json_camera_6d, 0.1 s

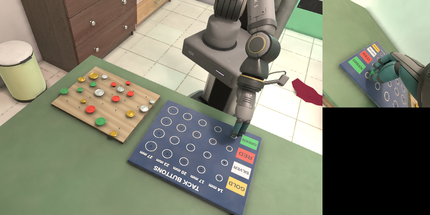R 200 60 645, -9 68 73, -36 66 -66, 7, tips 12 28 105, 20 48 106, 5 48 105. Base. Camera 553, 7 -65 -75
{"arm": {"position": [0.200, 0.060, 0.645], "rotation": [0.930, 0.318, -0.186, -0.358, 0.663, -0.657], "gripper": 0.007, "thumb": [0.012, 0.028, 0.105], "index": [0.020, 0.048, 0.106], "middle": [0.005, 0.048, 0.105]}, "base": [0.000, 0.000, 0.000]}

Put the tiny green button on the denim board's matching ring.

{"arm": {"position": [0.200, 0.064, 0.652], "rotation": [0.930, 0.318, -0.185, -0.358, 0.663, -0.657], "gripper": 0.000, "thumb": [0.013, 0.035, 0.103], "index": [0.019, 0.044, 0.105], "middle": [0.005, 0.045, 0.104]}, "base": [0.000, 0.000, 0.000]}
